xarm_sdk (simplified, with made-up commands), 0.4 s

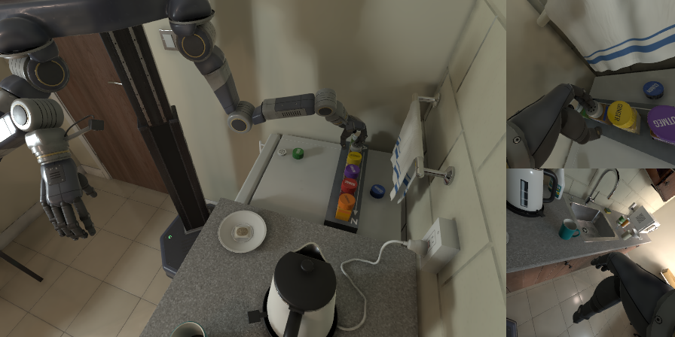R 423 -163 301, 0 0 -100, 100 0 0, 96, tips 15 -12 123, 21 106 124, 4 106 125, -13 107 122, -28 104 102. L 294 664 130, 2 6 -100, 0 -100 -6, 42, tips 15 -17 125, 23 -74 125, 6 -74 124, -10 -40 66, -21 -39 60. Base. Camera 910 113 791, -68 18 -71, 32 94 -7
right.set_servo_cartesian([423.3, -163.1, 301.4, -179.9, -0.3, 90.0])
right.set_gripper_position(850)
right.move_thumb(14.9, -12.0, 123.1)
right.move_index(21.1, 105.6, 124.2)
right.move_middle(3.9, 106.3, 125.3)
right.move_ring(-12.6, 106.7, 121.6)
right.move_little(-28.2, 104.3, 102.2)
left.set_servo_cartesian([294.0, 663.8, 130.3, -176.6, -1.0, 0.1])
left.set_gripper_position(374)
left.move_thumb(14.9, -16.8, 124.7)
left.move_index(23.2, -74.1, 124.5)
left.move_middle(6.1, -74.0, 123.9)
left.move_ring(-9.8, -40.0, 66.1)
left.move_little(-21.5, -38.9, 59.5)
base.move(0.0, 0.0, 0.0)

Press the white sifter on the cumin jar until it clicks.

right.set_servo_cartesian([424.6, -160.1, 302.0, -179.9, 0.0, 90.0])
left.set_servo_cartesian([292.7, 659.9, 123.2, -179.8, 0.0, 0.2])
left.set_gripper_position(416)
left.move_thumb(14.9, -16.2, 123.9)
left.move_index(24.2, -78.1, 125.6)
left.move_middle(6.1, -79.0, 126.9)
left.move_ring(-9.9, -40.1, 65.5)
left.move_little(-21.3, -38.9, 59.6)
base.move(0.1, 0.0, 0.0)
